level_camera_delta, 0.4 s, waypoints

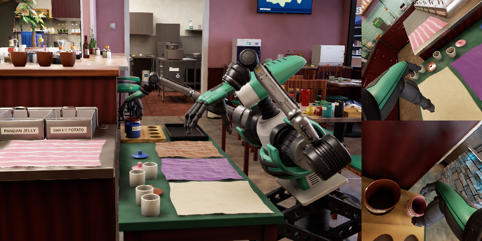R -234 359 2015, -1 100 -2, -99 0 14, 68, tips 15 5 125, 23 88 126, 6 88 126, -10 40 66, -21 40 59. L 83 237 1157, -1 100 0, 99 1 13, 96, tips 15 12 123, 21 -106 124, 4 -106 125, -13 -107 122, -28 -104 102. Base. Camera 432, 0 18 98, 100 -2 0

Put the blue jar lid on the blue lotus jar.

R501481499500500500501t500500500i501500500m500500500r500500500l500500500 L500500500500500499500 B500500500
